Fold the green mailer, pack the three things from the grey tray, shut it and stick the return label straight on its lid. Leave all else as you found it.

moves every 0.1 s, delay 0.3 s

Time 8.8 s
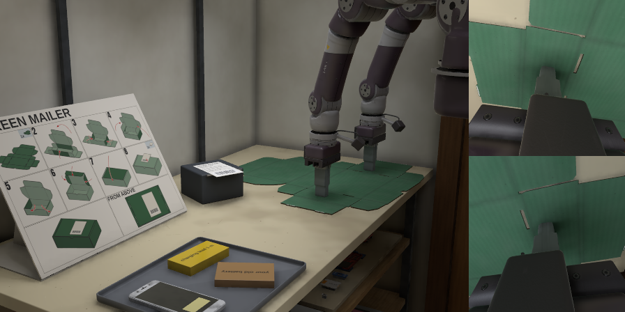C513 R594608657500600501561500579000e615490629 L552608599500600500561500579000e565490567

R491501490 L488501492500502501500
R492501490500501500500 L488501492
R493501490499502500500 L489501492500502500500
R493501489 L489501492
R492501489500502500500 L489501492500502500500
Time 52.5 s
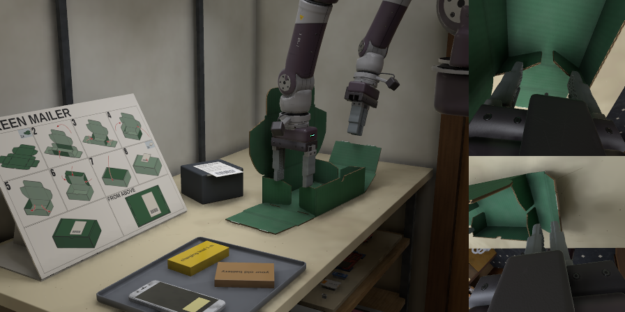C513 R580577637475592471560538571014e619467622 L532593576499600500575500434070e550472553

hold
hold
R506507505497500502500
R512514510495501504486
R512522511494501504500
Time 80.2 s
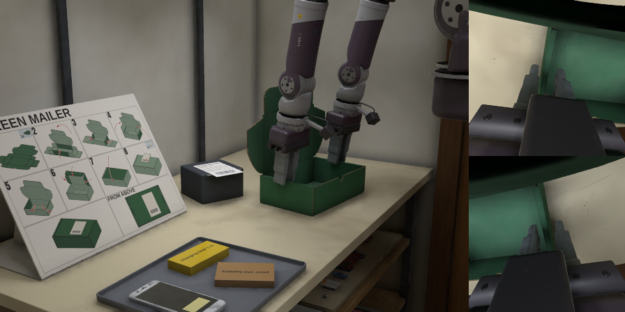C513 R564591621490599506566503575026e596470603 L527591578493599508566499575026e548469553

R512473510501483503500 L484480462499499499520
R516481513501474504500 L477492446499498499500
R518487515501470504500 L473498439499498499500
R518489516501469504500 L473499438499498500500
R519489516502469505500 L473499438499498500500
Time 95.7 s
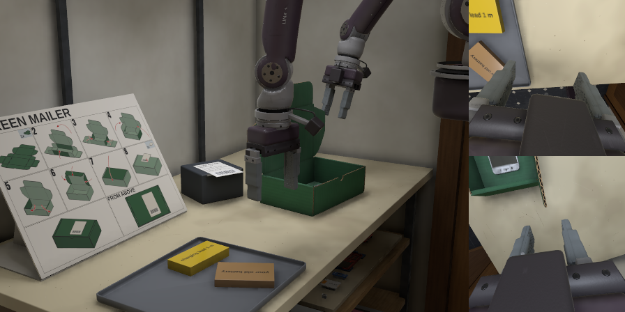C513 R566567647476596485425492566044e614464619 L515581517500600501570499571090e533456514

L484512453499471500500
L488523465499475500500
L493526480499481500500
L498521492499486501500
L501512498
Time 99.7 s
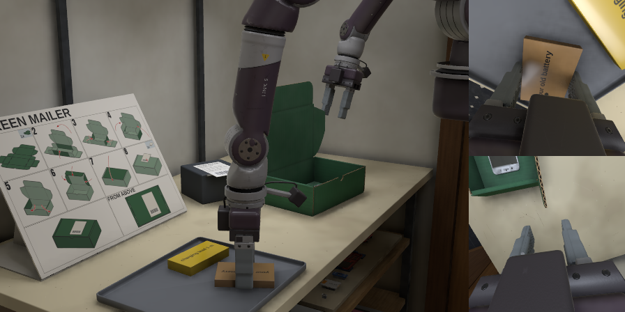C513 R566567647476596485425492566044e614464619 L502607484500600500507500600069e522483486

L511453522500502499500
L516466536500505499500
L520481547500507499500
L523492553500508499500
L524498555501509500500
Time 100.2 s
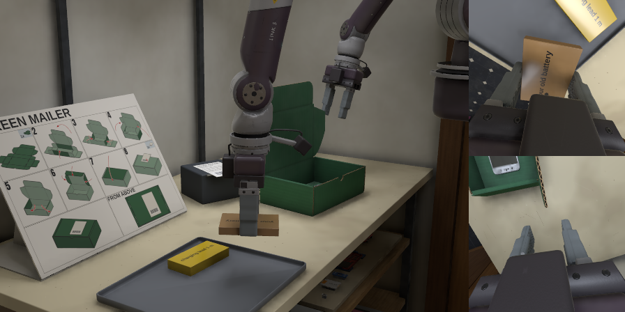C513 R566567647476596485425492566044e614464619 L504584490499600500509500600069e528463490

L524500555501509500500
L524500554501509500500
L524499555501509499500
L524499555501509499500
L524499555501509500500
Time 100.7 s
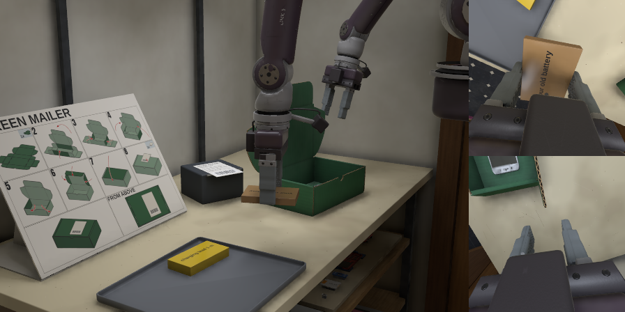C513 R566567647476596485425492566044e614464619 L517582521499600499525501597069e534457515

L524500555501509500500
L524499555501509500500
L524499555501508500500
L524500555501508499500
L523500555501509499500
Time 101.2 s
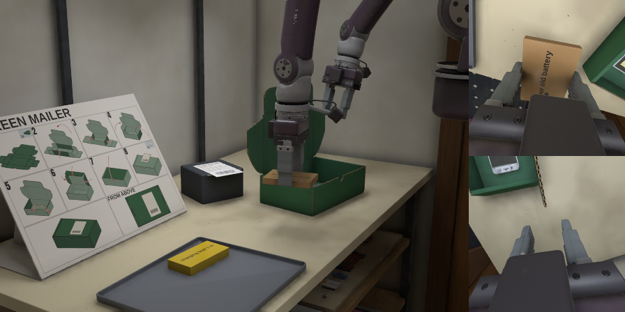C513 R566567648476596485425492566044e614464619 L528582547500600499539501592069e543457533

L523500555501509499500
L523499554501509500500
L524499555501509500500
L524501555501509500500
L523506553501508499500
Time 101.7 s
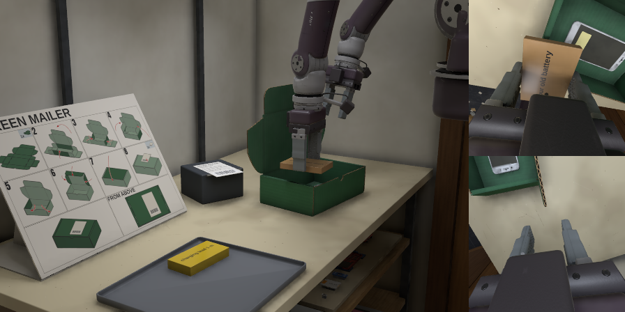C513 R566567648476596485425492566044e614464619 L542582578500600499554501584069e558461554

L519519545502506499500
L515534535502504500500
L509543520
L504542507501501500500
L501533500
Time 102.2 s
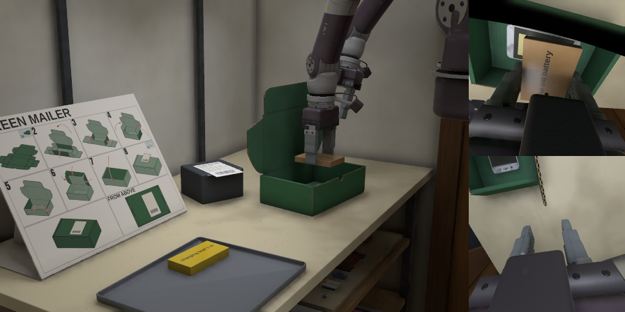C513 R566567648476596485425491566044e614464619 L552588601500600499564501577069e567471564

L500523499501501500513
L500512499
hold
hold
hold
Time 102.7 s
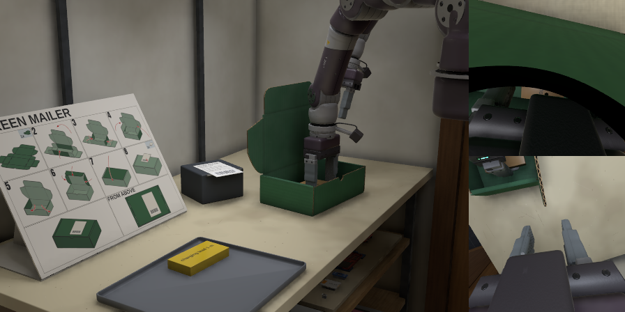C513 R566567648476596485425492566044e614464619 L553606605500600499565501576082e567490569

L500499499
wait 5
L500499498
hold
L500499498
L500499498
hold
L500497499
L500483499
L500466498501500500493
L496450493
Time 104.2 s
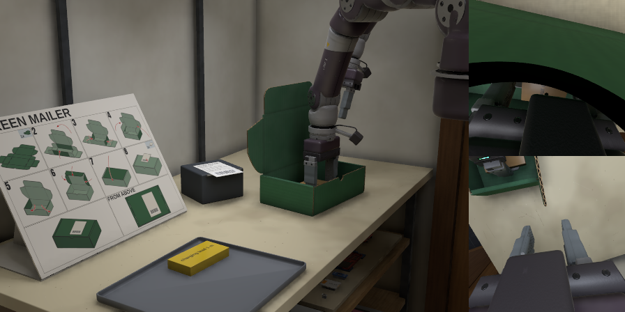C513 R566567648476596485425492566044e614464619 L553606605500600499565500576082e567490569

L491445484500502500500
L480458468500510500500
L470477452499518500500
L463491444499522500500
L462497441499523500500
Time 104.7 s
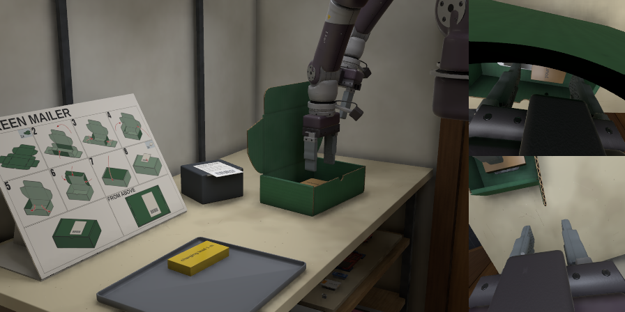C513 R566567648476596485425492566044e614464619 L551587602500600501566499575075e567473565

L463499441499523500500
L463498441499523500500
L463498442499522501500
L462498442499522501500
L462499441499523501500
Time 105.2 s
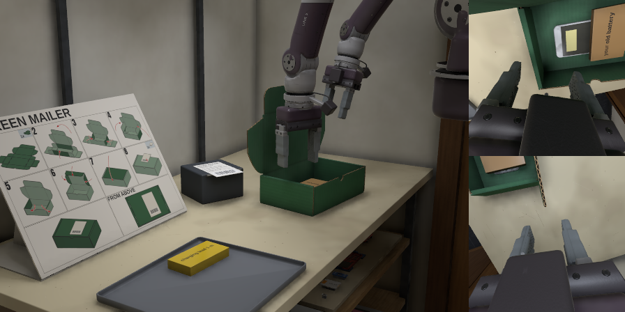C513 R566567648476596485425492566044e614464619 L531582572501600501591499542075e549461546

L463499441499523501500
L463499442499523501500
L462499442499523501500
L462499441499522500500
L463499441499522501500
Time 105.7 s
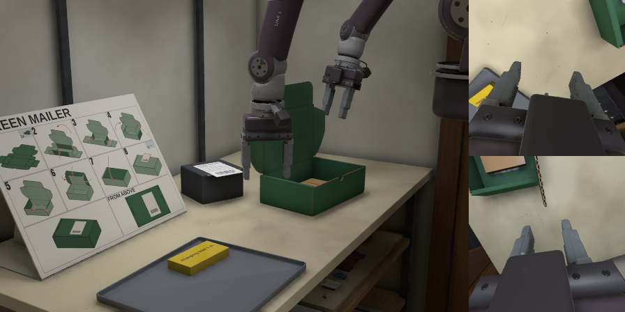C513 R566567648476596485425492566044e614464619 L513581545500600501600500506075e538460530

L463499441499523501500
L464501444499523501500
L469511453499521501500
L477522464499518501500
L488525480499513501500
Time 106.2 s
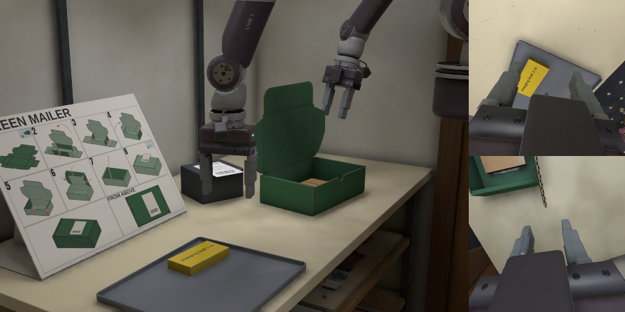C513 R566567647476596485425492566044e614464619 L493581516501600501594500465075e528464508

L496522492500509501500
L500512498500505501500
L501503499
hold
hold
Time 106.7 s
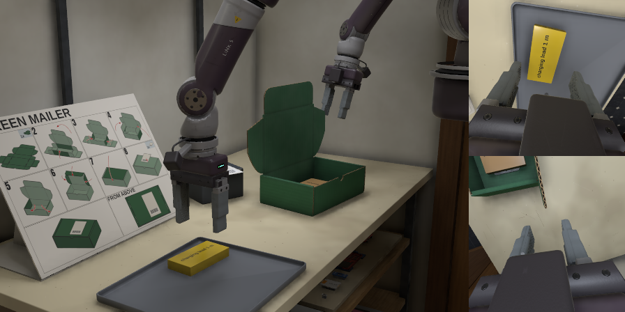C513 R565567647476596485425492566044e614464619 L482592501501600501580500440075e522477498

L501499500
hold
L502499501
L502499502
hold
hold
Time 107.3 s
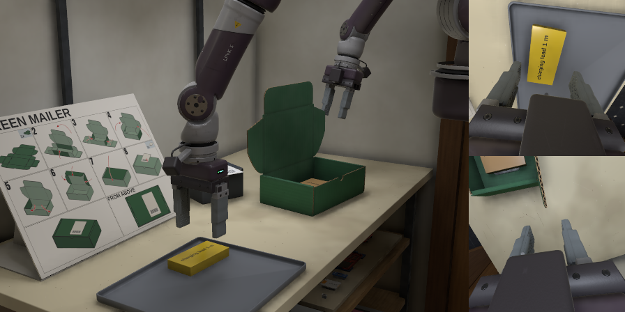C513 R566567647476596485425492566044e614464619 L482592500500600501579500439075e522477498

hold
L499509500
L497520500499500501500
L498528500
L499528500
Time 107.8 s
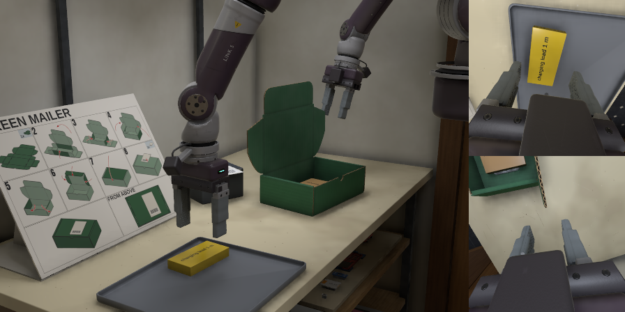C513 R566567647476596485425492566044e614464619 L482593501500600501579500439075e521479499

L501523500
L501516500
L502508500
hold
hold
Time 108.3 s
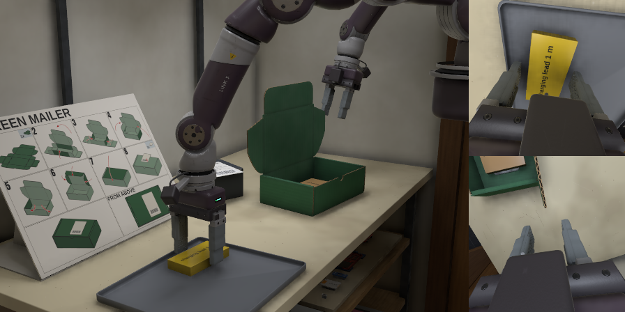C513 R565567647476596485425492566044e614464619 L481607501500600500579500439075e520491499

hold
L501498500500501500472
hold
hold
L501499500
hold
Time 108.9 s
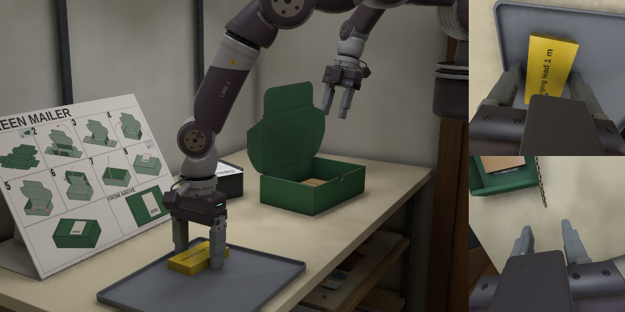C513 R566567647476596485425492566044e614464619 L481607501500600500579500439075e520492499

L501499500500500500491
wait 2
L501485500
L501469500
L502453502
L506447506500498500500
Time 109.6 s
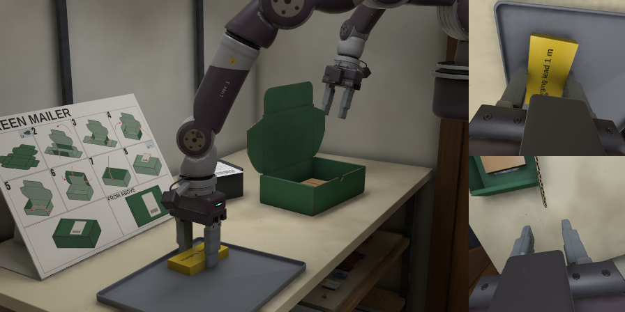C513 R566567647476596485425492566044e614464619 L481607501500600500579500438053e520492499

L515452519500492500500
L524465533500485499500
L529480544500480499500
L532492548501477499500
L533498550501475499500
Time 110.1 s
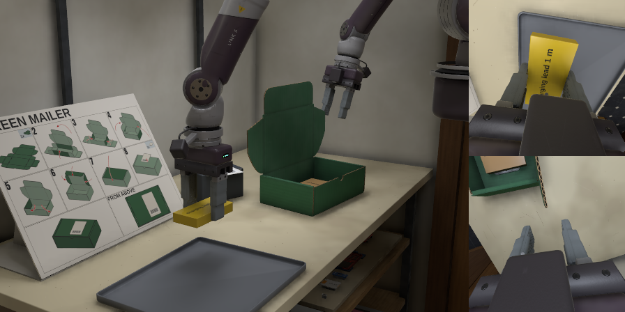C513 R566567647476596485425492566044e614464619 L486583508499600499585501448053e525468504

L534499550501474499500
L534499550501474499500
L534499549501474500500
L534500549501474500500
L534500550501474499500
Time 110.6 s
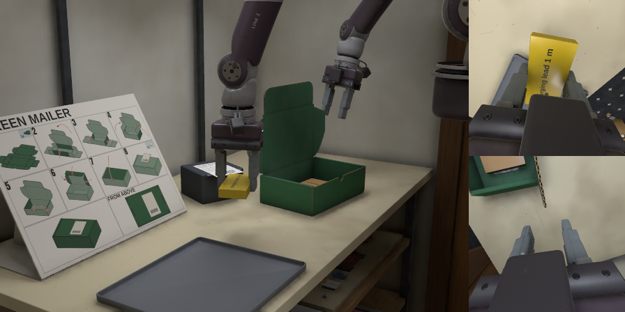C513 R566567647476596485425492566044e614464619 L503581534499600499599501490053e533462522

L534500550501474499500
L533499550501474500500
L533500550501474500500
L533500549501475499500
L534501549501475499500
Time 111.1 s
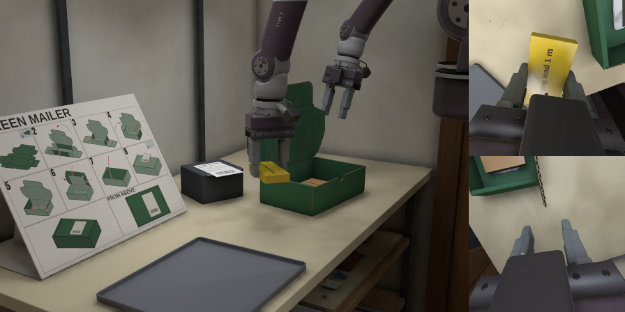C513 R566567648476596485425492566044e614464619 L520582560499600499593501536053e544462540

L532505548502475500500
L528520540501480500500
L522535531501487500500
L513543518501494500500
L505542507502498500500
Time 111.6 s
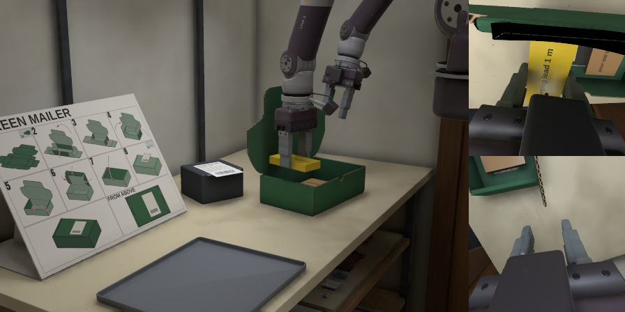C513 R566567648476596485425492566044e614464619 L535584582499600499571501570053e555465552

Re499502501 L501533500e494529509
L501523499501500500514e495520506
L501512499e497511502
hold
hold
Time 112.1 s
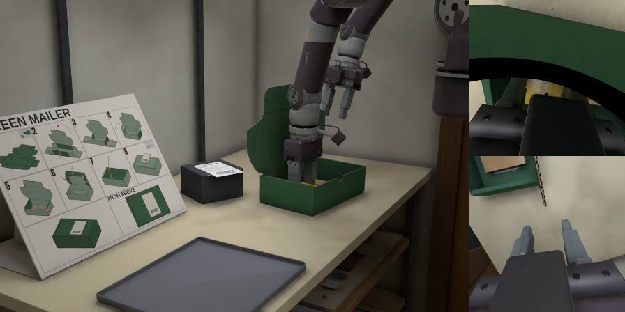C513 R566567648476596485425492566044e614464619 L539603589500600500565500576054e556483561

hold
hold
hold
L500499499
L499499498
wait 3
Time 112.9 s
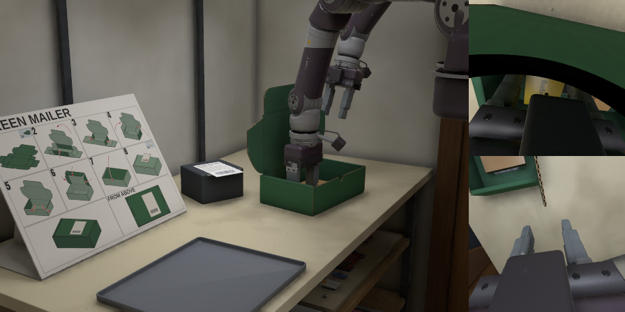C513 R566567648476596485425492566044e614464619 L539605589500600500566500576067e556486562

L501483499
L500465498500500500477
L498449494
L494444489501503500500
L488454484503513501500
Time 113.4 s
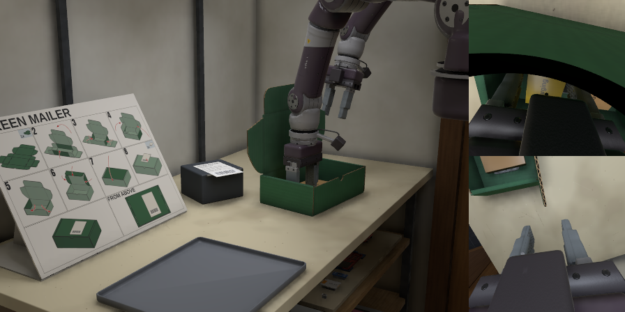C513 R566567648476596485425492566044e614464619 L539601589500600500566500576067e556479561

L483470479504524501500
L480482475504530502500
L479487473505531502500
L479489472505530502500
L479489472505530503500
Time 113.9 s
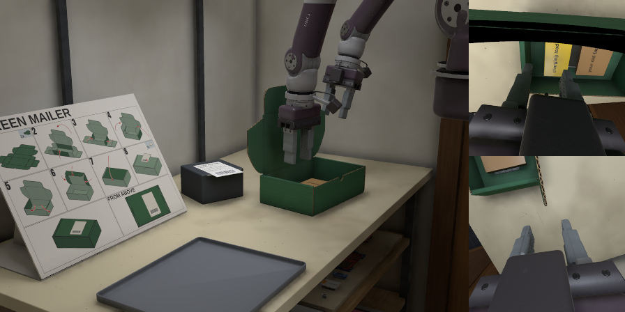C513 R566567648476596485425492566044e614464619 L535580583499600505578498563044e555462553

L479489472505531503500
L479490474506531503500
L476489479506531503500
L472489485505531503500
L469489495505531503500
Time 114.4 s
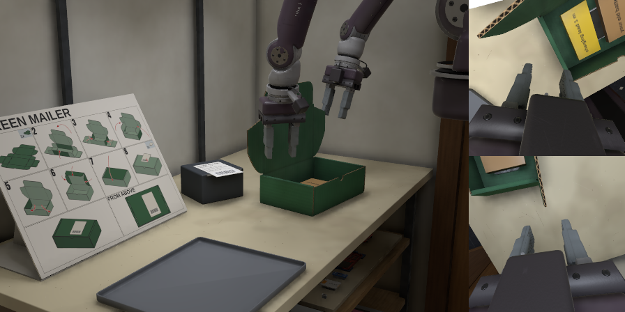C513 R566567648476596485425492566044e614464619 L523574569500599515599498512044e548456538

L468490503505531502500
L469490510506530503500
L474491515506527503500
L485494519504517502500
L497496519501506501500
